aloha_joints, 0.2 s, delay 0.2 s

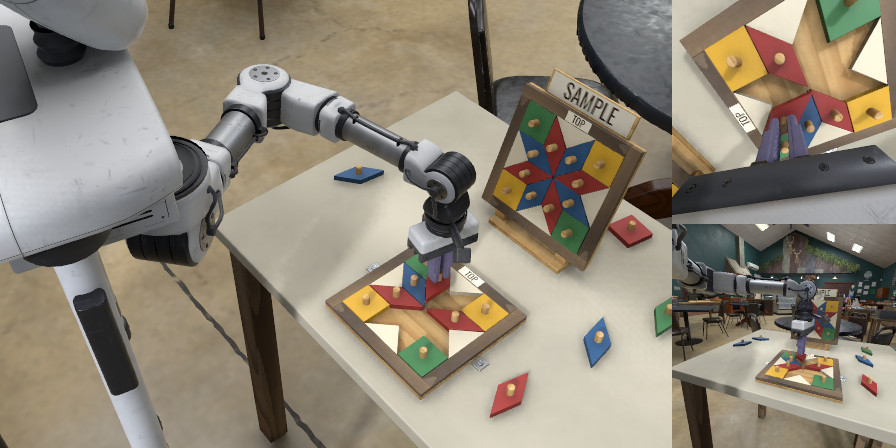R joints -53 85 95 118 -83 -88 -156, 669 -43 858, 0 0 -100, -100 -2 0, 11. Torso joints 651. Base. Camera 133 -809 1921, 28 64 -71, 91 -42 -2
[-0.932, 1.478, 1.650, 2.051, -1.451, -1.543, -2.715, 0.10, 0.651, 0.000, 0.000, 0.000]

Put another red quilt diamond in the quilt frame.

[-0.934, 1.453, 1.681, 2.044, -1.414, -1.525, -2.710, 0.00, 0.651, 0.000, 0.000, 0.000]
